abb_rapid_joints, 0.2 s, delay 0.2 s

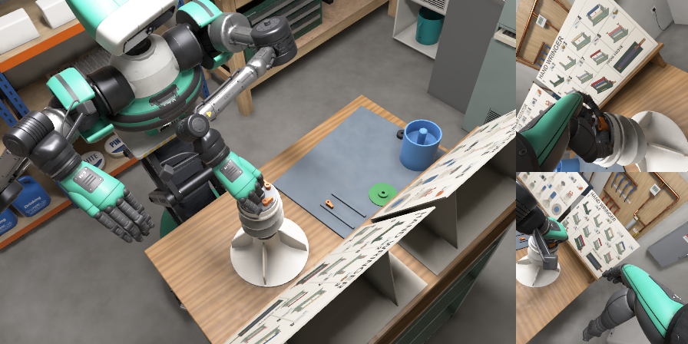R joints 103 63 -54 99 -90 97 -163, 472 -280 1275, 0 0 -100, 94 34 0, 96, tips 15 -12 123, 21 106 124, 4 106 125, -13 107 122, -28 104 102. L joints 114 9 -93 85 66 -92 70, 534 -45 1126, 6 23 -97, -100 1 -6, 16, tips 17 -25 106, 17 -68 108, 6 -45 63, -10 -43 56, -22 -42 50. Torso joints 284. Base. Camera 1040 -304 1964, -53 31 -79, 63 77 -12
T_ROB_R: MoveAbsJ [103.4,62.8,-53.8,98.8,-89.9,97.4,-163.4], vmax, fine, tool0;
T_ROB_R: g_MoveTo 96.0;
T_ROB_R: Set_thumb [15.0,-12.0,123.1];
T_ROB_R: Set_index [21.1,105.6,124.2];
T_ROB_R: Set_middle [4.0,106.3,125.3];
T_ROB_R: Set_ring [-12.5,106.7,121.6];
T_ROB_R: Set_little [-28.1,104.4,102.2];
T_ROB_L: MoveAbsJ [113.6,9.0,-93.3,85.4,66.3,-91.8,70.3], vmax, fine, tool0;
T_ROB_L: g_MoveTo 16.4;
T_ROB_L: Set_thumb [16.9,-25.2,106.4];
T_ROB_L: Set_index [17.2,-67.9,108.4];
T_ROB_L: Set_middle [6.5,-45.2,62.7];
T_ROB_L: Set_ring [-9.9,-43.2,55.5];
T_ROB_L: Set_little [-21.9,-41.7,50.4];
Set_torso [283.9];
Set_base [0.0,0.0,0.0];

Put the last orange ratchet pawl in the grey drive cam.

T_ROB_L: MoveAbsJ [114.2,8.9,-92.1,83.9,67.7,-92.5,68.5], vmax, fine, tool0;
T_ROB_L: g_MoveTo 21.1;
T_ROB_L: Set_thumb [16.4,-20.9,106.3];
T_ROB_L: Set_index [16.7,-72.6,107.4];
T_ROB_L: Set_middle [6.5,-43.9,72.4];
T_ROB_L: Set_ring [-9.9,-40.7,63.3];
T_ROB_L: Set_little [-22.1,-39.8,55.7];
Set_base [0.0,0.1,0.0];
